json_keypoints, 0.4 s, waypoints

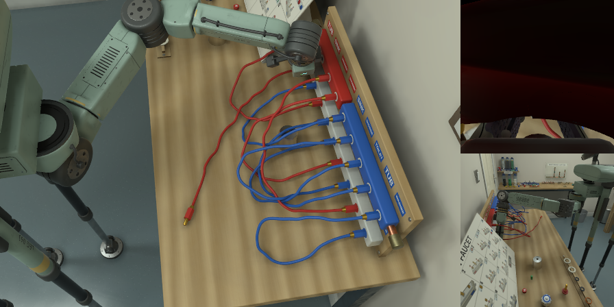R 829 236 60, 21 44 -87, 1 -89 -45, 14. Base. Camera 516 -519 935, 8 51 -86, 99 -16 0
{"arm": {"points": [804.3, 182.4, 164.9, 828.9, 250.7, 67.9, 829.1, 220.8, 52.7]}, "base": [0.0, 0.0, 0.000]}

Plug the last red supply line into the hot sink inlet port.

{"arm": {"points": [813.4, 181.8, 165.0, 838.1, 244.2, 65.0, 838.2, 226.4, 55.9]}, "base": [-0.3, 0.0, 0.000]}
